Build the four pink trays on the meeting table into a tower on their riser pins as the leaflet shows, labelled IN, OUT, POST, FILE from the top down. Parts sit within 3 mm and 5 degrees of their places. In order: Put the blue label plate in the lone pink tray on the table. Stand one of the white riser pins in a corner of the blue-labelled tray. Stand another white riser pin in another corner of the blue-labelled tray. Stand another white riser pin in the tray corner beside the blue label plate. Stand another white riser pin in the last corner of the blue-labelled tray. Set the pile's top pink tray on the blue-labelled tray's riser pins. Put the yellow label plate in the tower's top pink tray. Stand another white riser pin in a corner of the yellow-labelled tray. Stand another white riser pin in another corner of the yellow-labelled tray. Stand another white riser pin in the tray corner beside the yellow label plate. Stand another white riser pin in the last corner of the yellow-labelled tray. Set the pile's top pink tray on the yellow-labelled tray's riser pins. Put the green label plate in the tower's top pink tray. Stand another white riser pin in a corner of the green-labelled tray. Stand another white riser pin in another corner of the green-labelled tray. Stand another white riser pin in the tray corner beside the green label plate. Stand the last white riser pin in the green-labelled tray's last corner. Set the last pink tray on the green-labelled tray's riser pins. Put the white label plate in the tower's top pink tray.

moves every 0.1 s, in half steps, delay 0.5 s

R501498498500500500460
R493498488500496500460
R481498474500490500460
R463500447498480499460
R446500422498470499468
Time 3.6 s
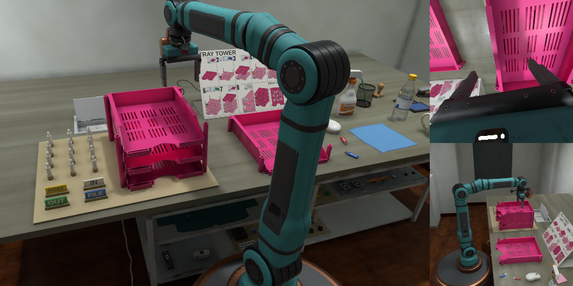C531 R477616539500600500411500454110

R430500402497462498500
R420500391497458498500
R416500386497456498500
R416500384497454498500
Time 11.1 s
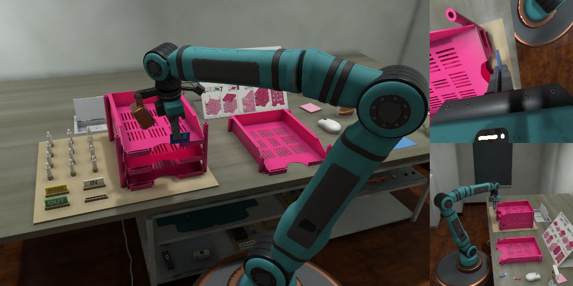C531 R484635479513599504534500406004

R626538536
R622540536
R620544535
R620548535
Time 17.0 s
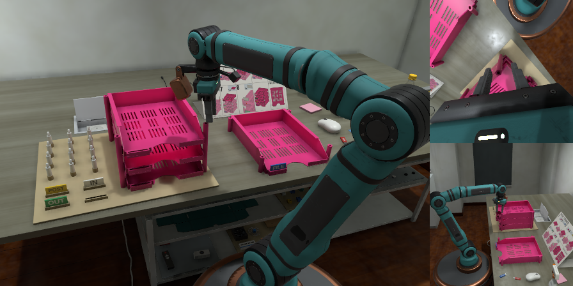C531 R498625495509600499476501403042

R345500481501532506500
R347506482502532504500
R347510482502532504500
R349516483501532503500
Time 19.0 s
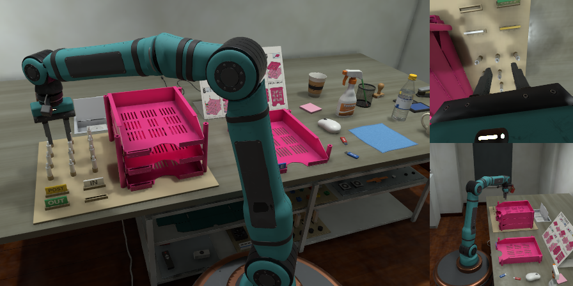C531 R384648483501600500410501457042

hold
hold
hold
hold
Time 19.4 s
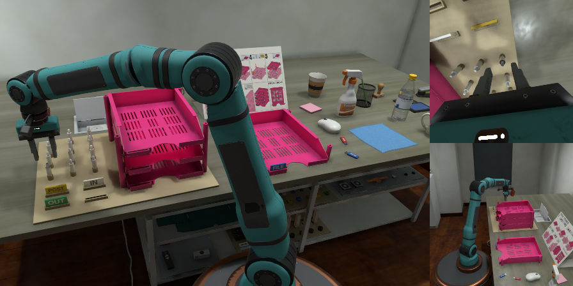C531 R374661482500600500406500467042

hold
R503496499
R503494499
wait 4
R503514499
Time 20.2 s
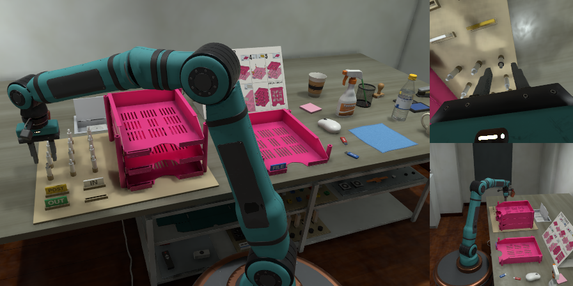C531 R374662482500600500406500467042

R503532499
R503552499
R503560499
R504556498
R503544499
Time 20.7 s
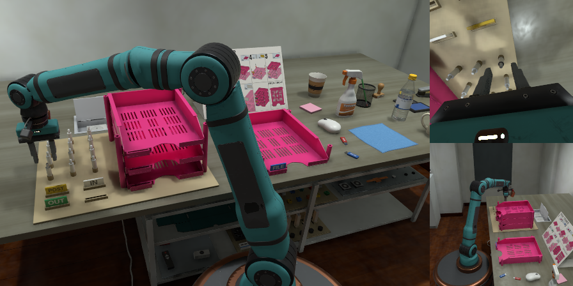C531 R374662482500600500406500467042

R503526499
hold
hold
R503498499500500500460
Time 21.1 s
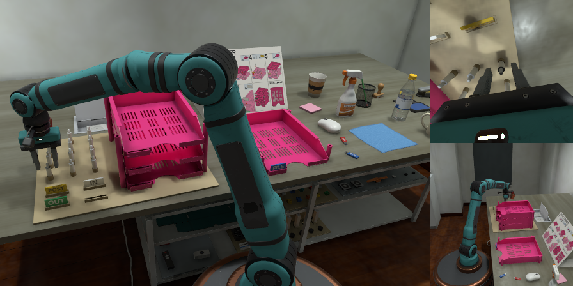C531 R374671482500600500406500467042

R503496499500500500460
R501496498500500500461
hold
hold
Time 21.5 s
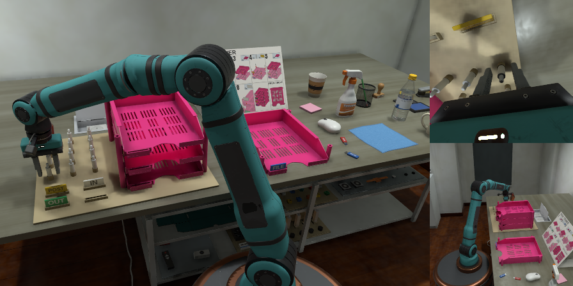C531 R374675482500600500406500467042

R503498499
hold
hold
hold
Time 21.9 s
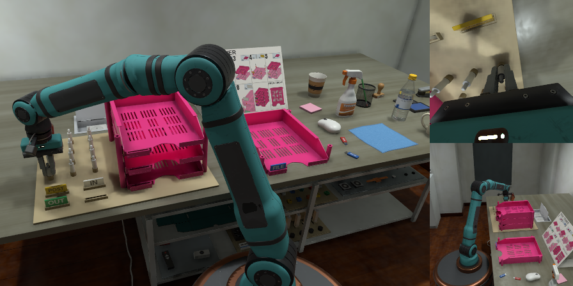C531 R374675482500600500406500467014

hold
R503476499
R504454500
R513420506
R526396512
R547382523
R565378532
R583386541
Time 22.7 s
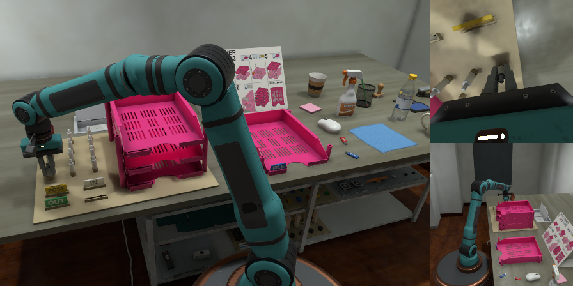C531 R374674482500600500406500467014

R591390547
R598398551
R604404553
R607410555
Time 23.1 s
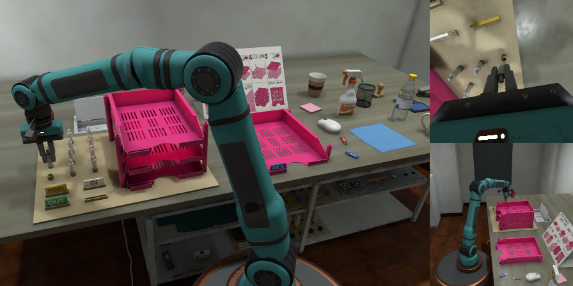C531 R379658484500600500406500467014

R611416557
R615422558
R617428559
R620434561
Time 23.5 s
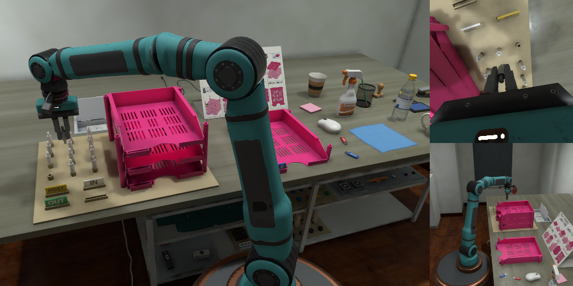C531 R393641492500600500406499467014

R624442563
R625452564
R629460566
R630470567
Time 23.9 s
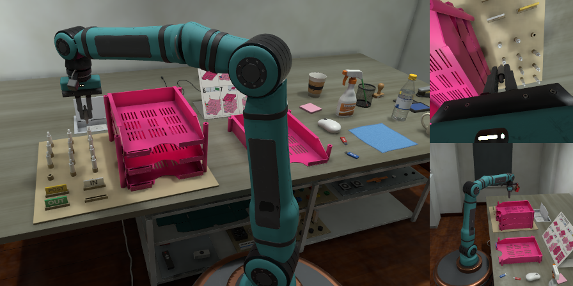C531 R410629501499600499406499467014

R632478568
R632490568
R632500568
R632508568
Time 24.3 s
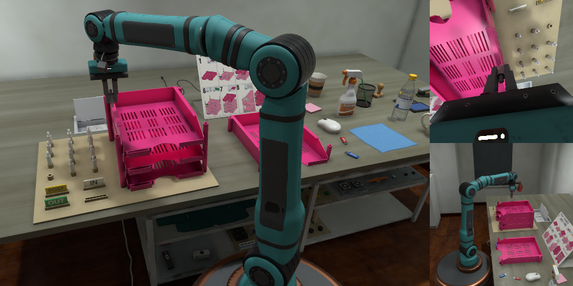C531 R429620512499600499406499467014

R633514567
R632518568
R632522568
R632524568
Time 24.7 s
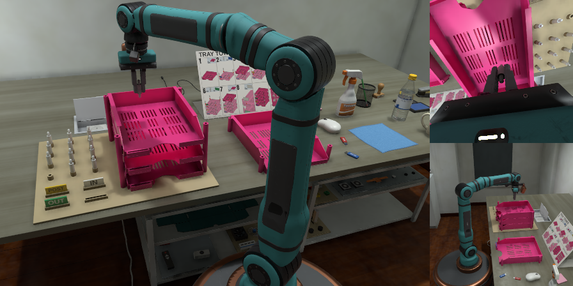C531 R449617523499600499406499467014

R632524568
R632526568
R630526567
R630528567
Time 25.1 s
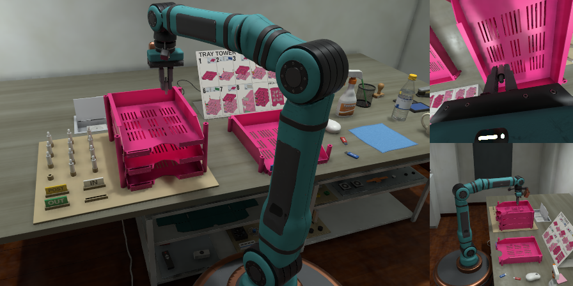C531 R470619534499600499406499467014

R630530567
R630532567
R630532567
R630532567
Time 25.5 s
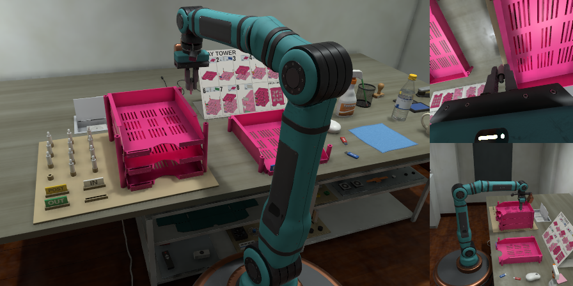C531 R491623545499600499406499467014

R629532569
R628532568
R628532568
R629534566
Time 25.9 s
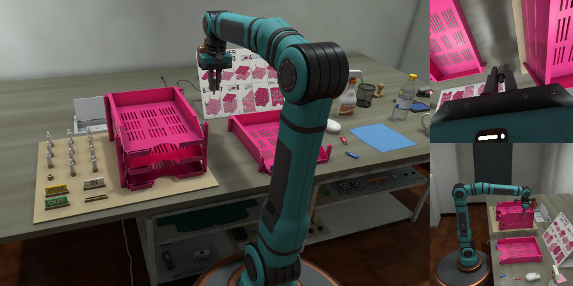C531 R513628557499600499406499467014

R630532567
R630534567
R628534568
R628536568
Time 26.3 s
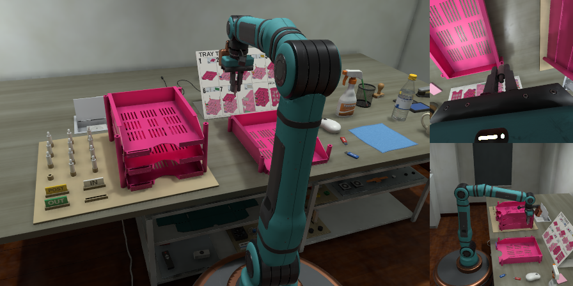C531 R531633567499600499406499467014

R628538568
R627542565
R624546566
R617552561
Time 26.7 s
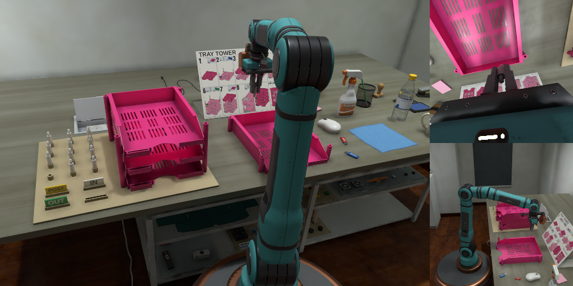C531 R551638578499600499406499467014

R608558558
R580560542
R552554526
R526536512
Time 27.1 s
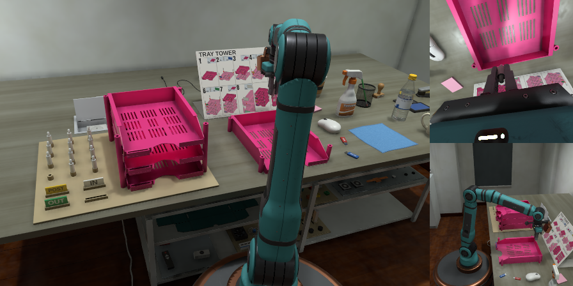C531 R574645590499600499406499467014

hold
hold
R498500499
hold
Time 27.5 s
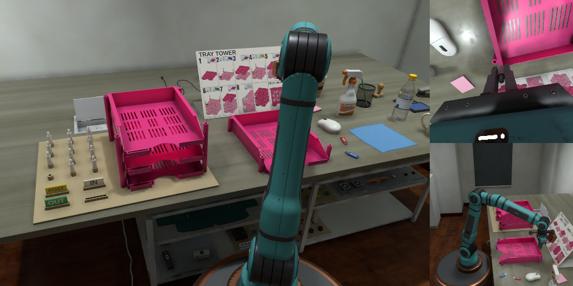C531 R588654598499600499406499467014

hold
hold
hold
R496498495
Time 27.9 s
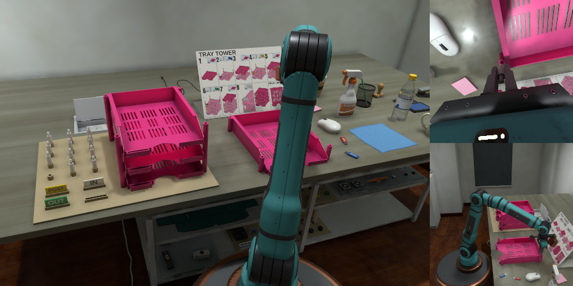C531 R590657599500600500406500467014

hold
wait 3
R498506499
R501518498
R501528498
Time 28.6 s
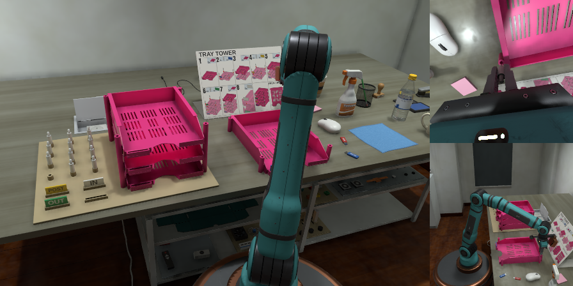C531 R589658599500600500406500467014

R501532498
R498530499
R498528499
hold
R499510497
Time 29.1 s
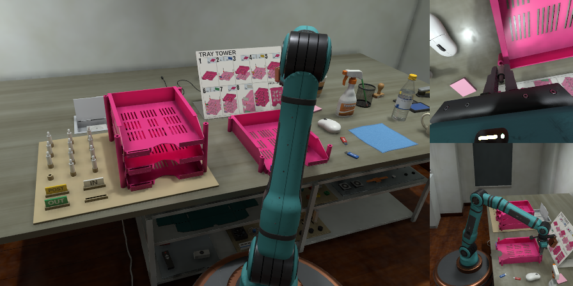C531 R589660599500600499406500467014

hold
hold
R499498497500500500528
hold
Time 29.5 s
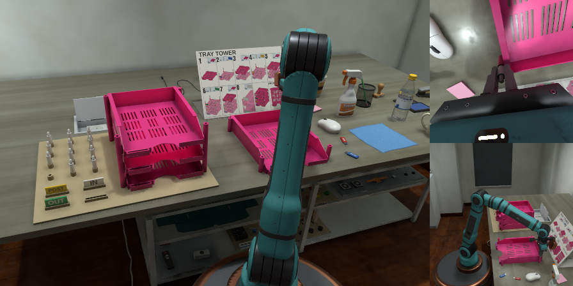C531 R589665599500600500406500467014

hold
hold
R499494497
R499476497
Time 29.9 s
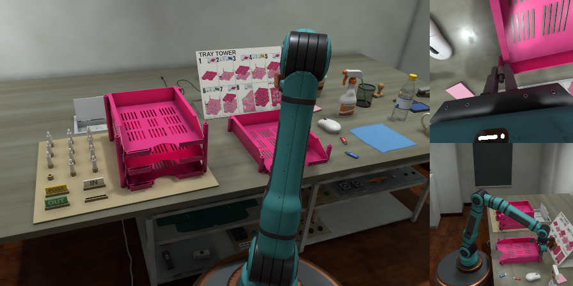C531 R589665599500600500406500467022

R497452498
R484420492
R464400482
R432398468
R403412454
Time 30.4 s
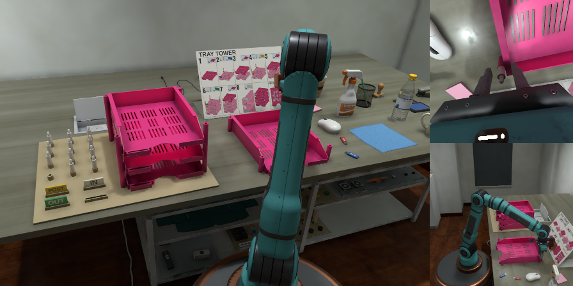C531 R589665599500600500406500467042

R383430446
R372444441
R368454439
R365462439
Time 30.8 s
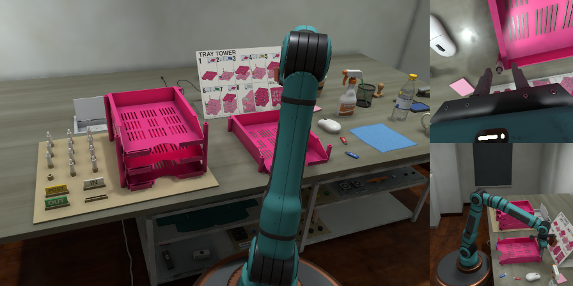C531 R585652597500600500406500467042

R364466438
R362470437
R362472437
R363472436
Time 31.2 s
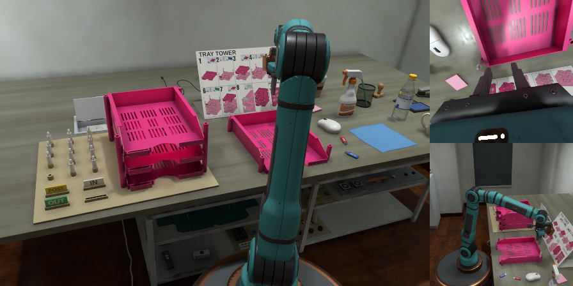C531 R568643589500600500406500467042

R363474436
R363472436
R362472437
R362472437
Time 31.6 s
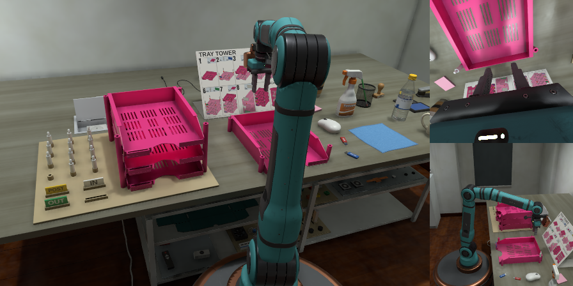C531 R547638580501600500406501467042

R362474437
R362474437
R362474437
R362474437
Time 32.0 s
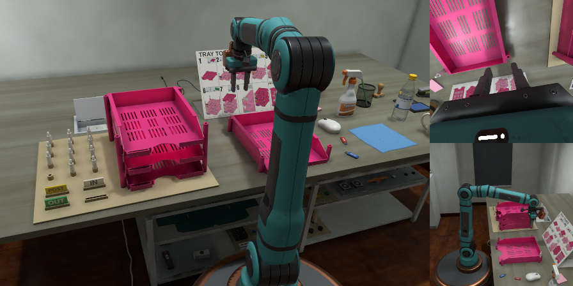C531 R525633570501600500406501467042

R362476437
R360478436
R360480436
R360480436
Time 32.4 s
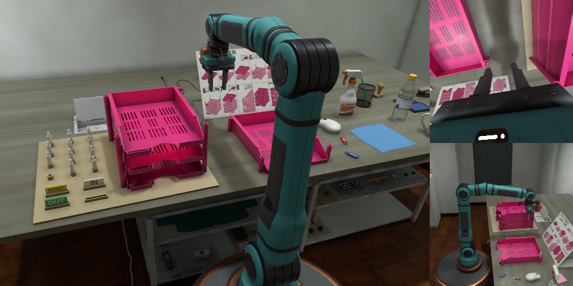C531 R504629560501600500406501467042

R362480437
R362482437
R362486437
R359488438
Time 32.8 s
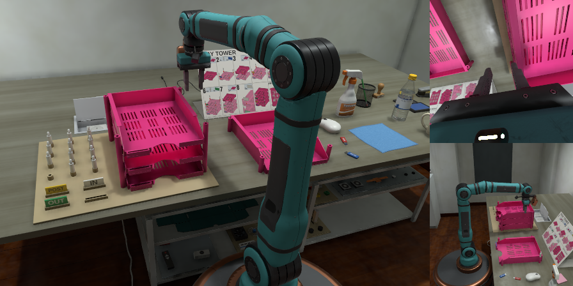C531 R482626550501600500406501467042

R360492436
R359498438
R362506437
R362512437
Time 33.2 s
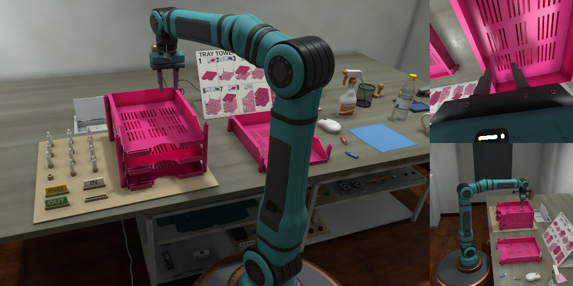C531 R460623540501600500406501467042

R364520438
R364524438
R365532439
R365538439
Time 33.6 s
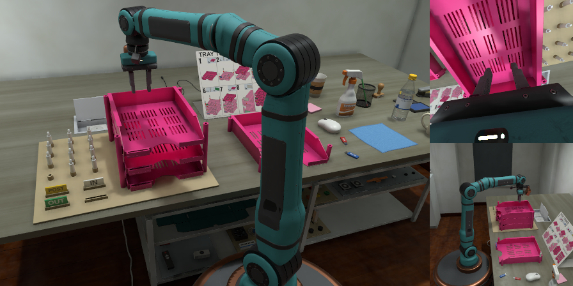C531 R438622530501600500406501467042

R369546442
R370552443
R372558444
R377564444
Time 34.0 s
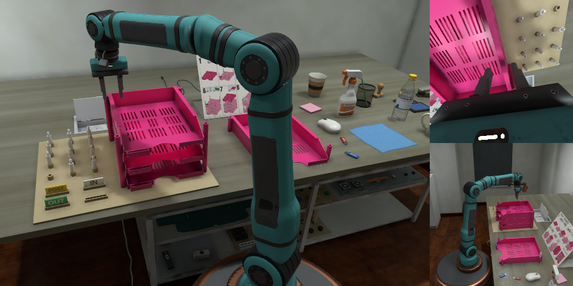C531 R416625520501600500406501467042

R383574446
R389586450
R407600456
R425606466
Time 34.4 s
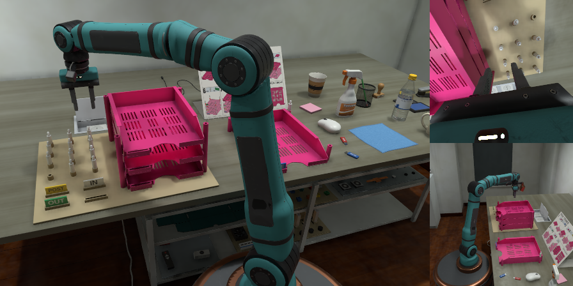C531 R395632510501600500406501467042

R453596477
R475576487
R492548495
hold
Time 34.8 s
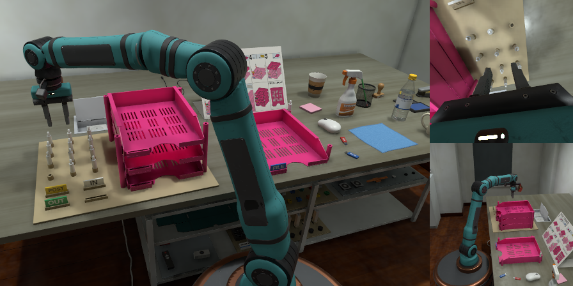C531 R376645502501600500406501467042

hold
hold
hold
hold
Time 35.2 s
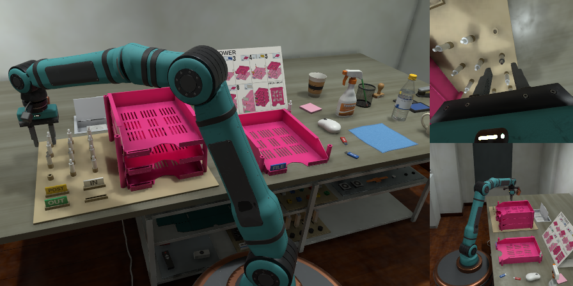C531 R368660498501600500406500467042

hold
hold
R504496500
hold
hold
